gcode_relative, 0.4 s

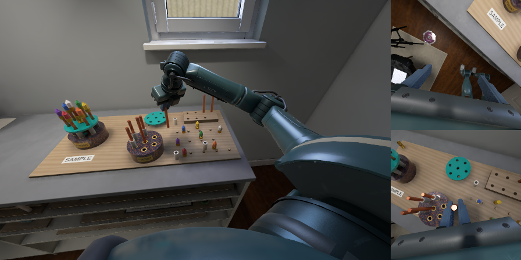R 580 -192 203, 52 9 -85, 16 -99 -1, 11. L 467 367 296, 0 0 -100, 0 -100 0, 110. Base. Head -32 40. Camera 102 -45 490, 65 -40 -65, -52 -85 0

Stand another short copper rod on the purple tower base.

T1 G91 G1 X-31.2 Y88.9 Z8.0 A-0.1 B0.0 C6.8 S0.4
